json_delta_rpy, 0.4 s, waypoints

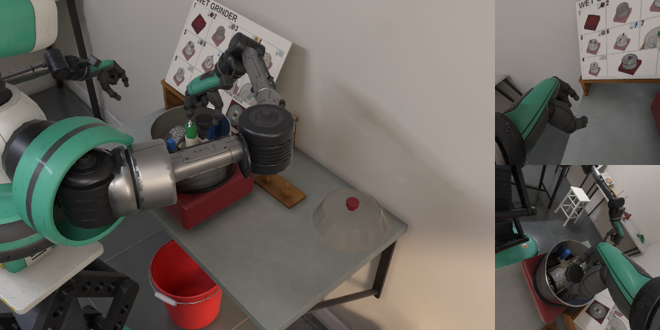R 472 -49 289, -1 0 -100, -39 92 0, 25, tips 15 18 124, 15 73 126, 6 45 63, -10 43 56, -22 42 51. L 527 320 196, 31 -29 -91, -92 -33 -20, 24, tips 15 -20 124, 15 -74 125, 6 -43 74, -10 -41 66, -21 -39 60. Base. Camera -284 -747 1050, 60 45 -67, 60 -80 0

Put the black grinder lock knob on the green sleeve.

{"right": {"position": {"x": 10.4, "y": 58.0, "z": -0.2}, "rotation": {"roll": 0.0, "pitch": -0.3, "yaw": 15.9}, "grip": 0.10, "thumb": {"thumb_x": 1.0, "thumb_y": 15.5, "thumb_z": -1.9}, "index": {"index_x": 2.0, "index_y": -14.1, "index_z": -2.9}, "middle": {"middle_x": 0.0, "middle_y": 0.0, "middle_z": -0.1}, "ring": {"ring_x": -0.5, "ring_y": -0.7, "ring_z": 0.7}, "little": {"little_x": 0.4, "little_y": 0.0, "little_z": -0.1}}, "left": {"position": {"x": -0.4, "y": -0.1, "z": 0.1}, "thumb": {"thumb_x": 0.1, "thumb_y": 0.2, "thumb_z": 0.0}, "index": {"index_x": -0.1, "index_y": 0.6, "index_z": 0.0}, "middle": {"middle_x": 0.0, "middle_y": -0.1, "middle_z": 0.2}, "little": {"little_x": 0.2, "little_y": 0.0, "little_z": 0.1}}, "base": {"forward": 0.0, "left": -0.1, "turn_left": 0.0}}
